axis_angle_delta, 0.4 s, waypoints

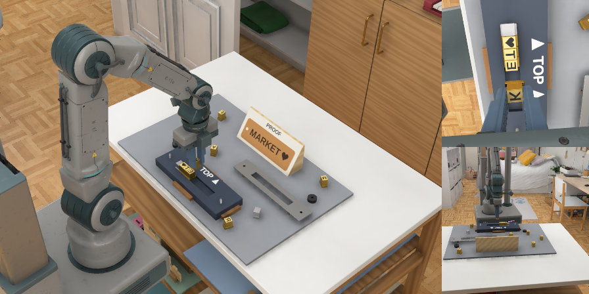R 370 -12 104, 0 0 -100, 100 -8 0, 17. Camera -438 -921 1218, 53 54 -66, 71 -70 0

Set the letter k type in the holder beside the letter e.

position: -0.4 -0.2 -3.2; rotation: 0.20 0.08 -0.98 1.1; gripper: 0.0
